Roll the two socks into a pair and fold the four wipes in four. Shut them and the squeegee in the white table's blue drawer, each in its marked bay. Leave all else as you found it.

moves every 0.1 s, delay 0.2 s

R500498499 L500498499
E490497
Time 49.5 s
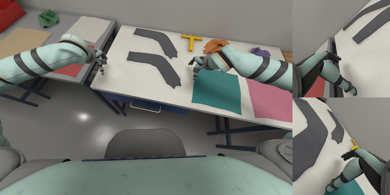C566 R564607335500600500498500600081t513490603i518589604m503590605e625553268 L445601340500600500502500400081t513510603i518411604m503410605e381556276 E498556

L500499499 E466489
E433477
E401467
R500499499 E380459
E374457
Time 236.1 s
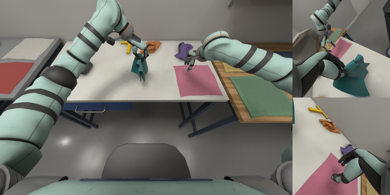C560 R557595352500600500501500600036t513515604i518563605m503564605e614552280 L491581349499600501400498508000t514465603i518453605m504452605e425563302 E500550

L462497493499498503500
L463497494500498503500
L465497494500498502500
L466498494500498502500
L467498495500498503500
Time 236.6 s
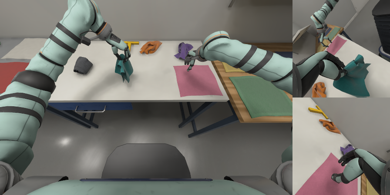C560 R557595352500600500501500600036t513515604i518563605m503564605e614552280 L470579346494600501400494504000t514465603i518453605m504452605e408562296 E500550

L468499495
L467500495499500502500
L466500495499500503500
L465501495500500503500
L466503495500500503500
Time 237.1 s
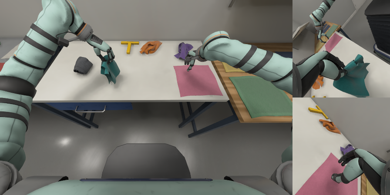C560 R557595353500600500501500600036t513515604i518563605m503564605e614552280 L451579344490600500400490501000t514465603i518453605m504452605e396561290 E500550

L469504496500500503500e490502491
Re499497502 L473504497
L478504497500500502500
L484504496500500503500
L492505496500500503500
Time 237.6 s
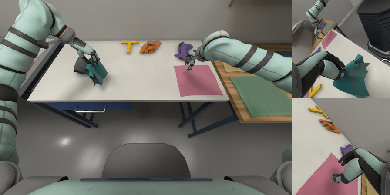C560 R557595352500600500501500600036t513515604i518563605m503564605e614551280 L433582342486599501401486501000t514465603i518453605m504452605e388560283 E500550

L500505497500500504500
L510506498500500504500
L517507499500500504500
L521508499500500504500
L522508498500500504500
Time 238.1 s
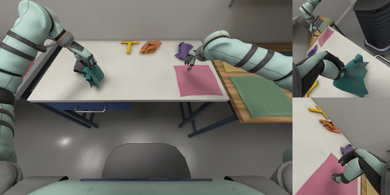C560 R557595352500600500501500600036t513515604i518563605m503564605e614550280 L430585341480598501402480501000t514465603i518453605m504452605e387561282 E500550

L521508498500500504500
L519509498500500504500
L517509498501500504500
L517510498501500505500
L516510498500500505500
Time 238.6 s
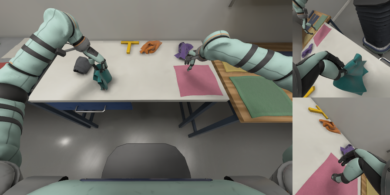C560 R557595352500600500501500600036t513515604i518563605m503564605e614550280 L441591341472596500404472501000t514465603i518453605m504452605e392563286 E500550

L516510498500500505500
L516511499500500505500
L516511499500500505500
L516511498500500505500e516508507
L515511498501500505500
